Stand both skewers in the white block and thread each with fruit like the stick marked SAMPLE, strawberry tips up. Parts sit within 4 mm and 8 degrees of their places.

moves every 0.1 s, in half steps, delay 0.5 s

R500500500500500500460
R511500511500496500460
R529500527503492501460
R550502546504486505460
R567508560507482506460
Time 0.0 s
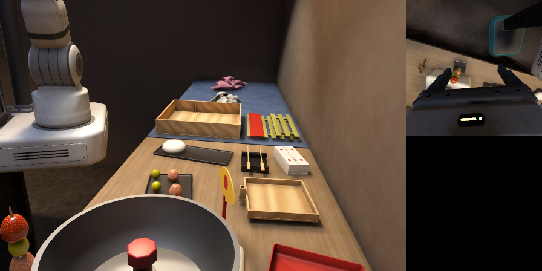C520 R416542349500600501474499596110e408432427

R576512570508478508460
R577514574508476509460
R577516574507474510460
R578518571507472510500
R578518571505470513500
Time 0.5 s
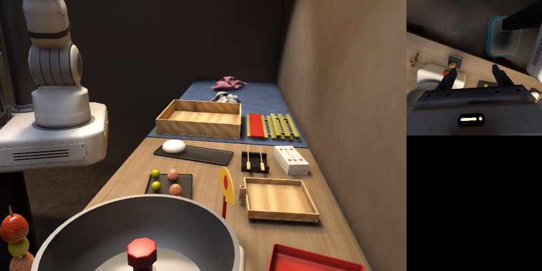C520 R426542358497600503464496593075e410431431

R578520571504470514500
R576520572504470514500
R576520572501470513500
R577520569499468513500
R577522569498468512500
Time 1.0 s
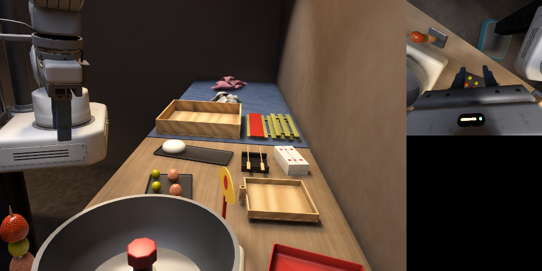C520 R447547378485599507443486581030e418431436

R577522569497470512500
R576524570494470511500
R576524570493470509500
R577524569492472508500
R577524569490474507500
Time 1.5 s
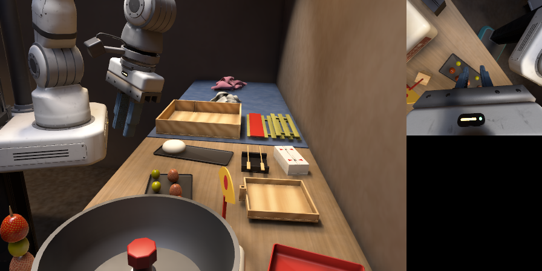C520 R467552397471596500425477562026e430433438

R577524567489474505500
R577526567488476503500
R577526569487478501500
R577526569487480499500
R577528569486480497500
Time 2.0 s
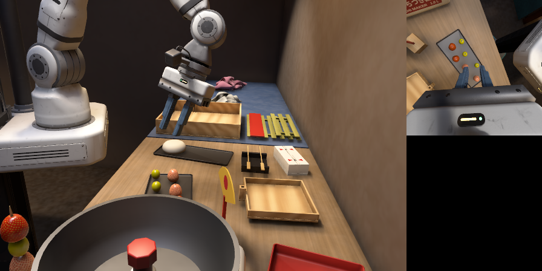C520 R488559415463592483413473541026e448438445

R577528569485482496500
R579528568486484493500
R578530567487486490500
R578532567486488488500
R580534566486490488500
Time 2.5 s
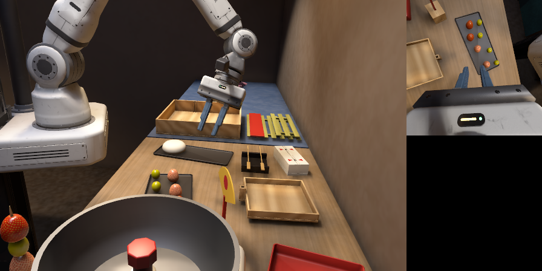C520 R509566434468588464406476526026e464447457

R580534566487490486500
R579536562488492483500
R575538557488494483500
R560538539493496488500
R541536519494500492500
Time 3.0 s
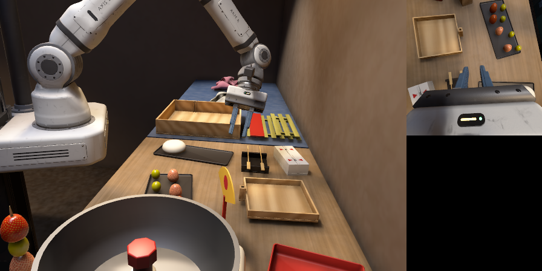C520 R531574452480584449402486516026e477460471

R521524504
hold
hold
hold
hold
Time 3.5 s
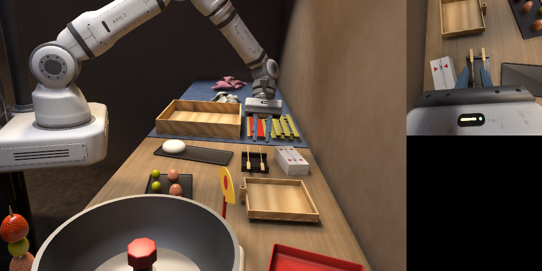C520 R549584465492580441401499513026e486475481

R499502498
R497510488
R493522475500498500500
R490530467
R490532465500498500500
R492530471500498500500
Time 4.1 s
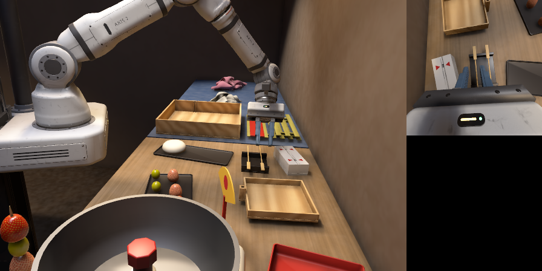C520 R549586465492580440401500513026e487476482

R495526478
R497520484
R499516487
R499510492
R500504496
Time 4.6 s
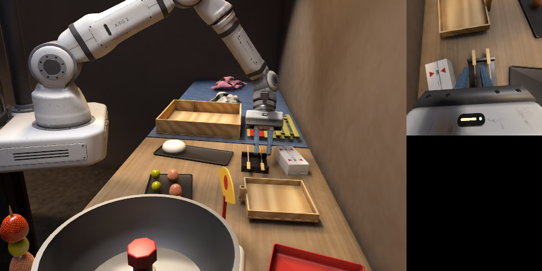C520 R547592458493580440401500512026e489478478

hold
hold
R498500501500500500474
hold
R500498500
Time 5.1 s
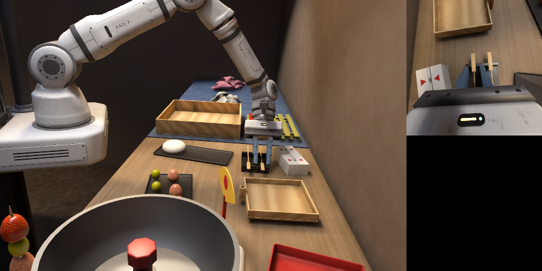C520 R547597454493580440401500511026e491480477

hold
hold
hold
hold
hold
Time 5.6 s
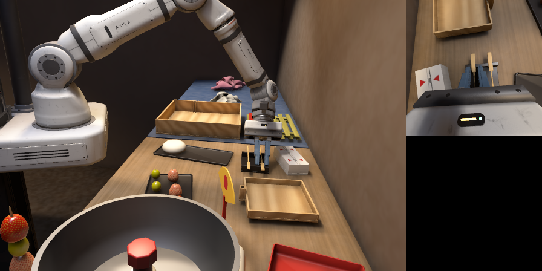C520 R547597454493580440401500511010e491480477

R500478500
R501454502501500497500
R505448507510506487500
R512456512517510480500
R517464514523512477500
R518472516523514477500
R518476516525516476500
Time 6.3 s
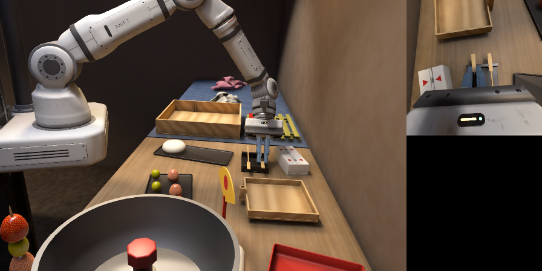C520 R547592454494580440401501511009e489477476

R517480514525516476500
R517480514525516476500
R515482515523516477500
R517482514523516477500
R517484514523518477500
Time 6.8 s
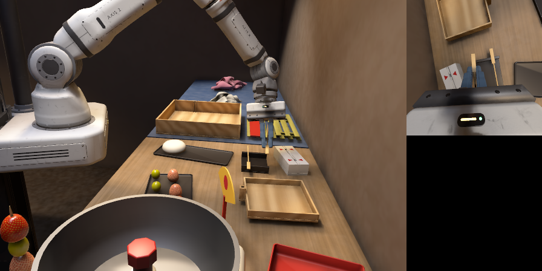C520 R551583458505590457405518525009e482466472

R517486514524518479500
R515486515524518479500
R514486513524518479500
R514488512524518479500
R516490513524520479500
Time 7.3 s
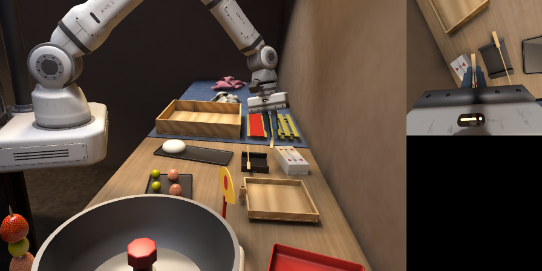C520 R556578462521595475416530545009e477459468

R516490513524520479500
R516490513524520479500
R514492512524520481500
R514494513524520481500
R514496513524520481500
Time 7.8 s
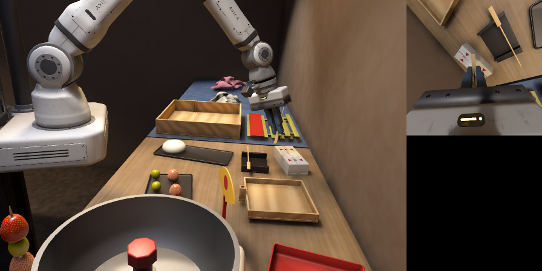C520 R560575466536593491432533566009e473455465

R513496514523520482500
R513498514523520482500
R513500516523522482500
R513502514524522481500
R514504513524520481500
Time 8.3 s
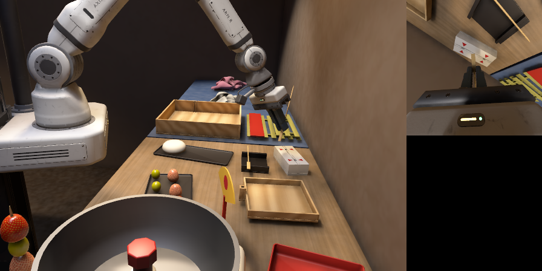C520 R565573469552585502453527584009e472454464

R513506514523520482500
R513512516521522482500
R511516515520520485500
R508522509515514489500
R505522507510508493500
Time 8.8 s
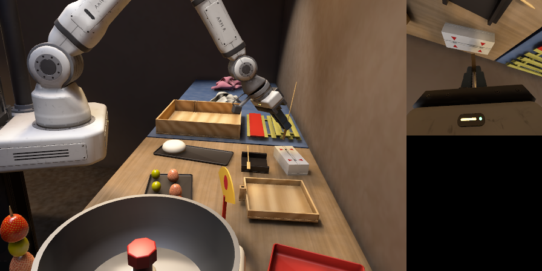C520 R568574473568573508474514596009e474455464

R502516506
R501508502502502499500
hold
hold
hold
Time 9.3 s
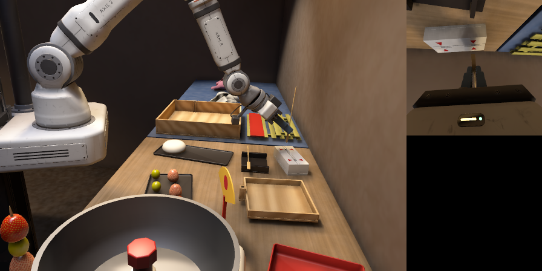C520 R571578476577564507490500600009e479461467

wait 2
R500510500
R503520501498500501500
R503520501
R500514500
R499510498
R499510498
